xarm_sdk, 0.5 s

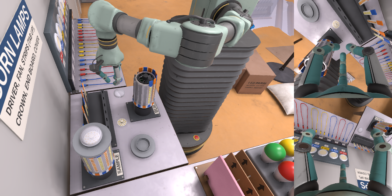R 522 -22 1238, 0 0 -100, 0 100 0, 142, tips 0 -82 147, 71 41 147, -71 41 147. L 507 316 986, -2 2 -100, 100 1 -2, 20, tips 0 18 146, 16 -9 146, -16 -9 146. Base. Camera 450 822 1449, -11 -66 -75, -99 9 7
right.set_servo_cartesian([522.3, -21.6, 1238.5, -179.9, -0.1, 180.0])
right.set_gripper_position(850)
right.move_thumb(0.0, -81.8, 146.7)
right.move_index(70.7, 40.8, 146.7)
right.move_middle(-70.7, 40.8, 146.7)
left.set_servo_cartesian([506.6, 315.6, 985.6, -178.7, -1.3, 90.6])
left.set_gripper_position(119)
left.move_thumb(0.0, 17.6, 146.4)
left.move_index(15.5, -8.8, 146.1)
left.move_middle(-15.9, -9.1, 146.4)
base.move(0.0, 0.0, 0.0)

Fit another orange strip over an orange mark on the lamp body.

right.set_servo_cartesian([521.7, -21.9, 1238.9, -180.0, -0.1, 180.0])
left.set_servo_cartesian([616.6, 380.4, 930.9, -179.8, -0.1, 100.0])
left.move_thumb(0.0, 17.3, 146.1)
left.move_index(15.9, -9.3, 146.0)
left.move_middle(-16.0, -9.2, 146.3)
base.move(0.0, 0.1, 0.0)
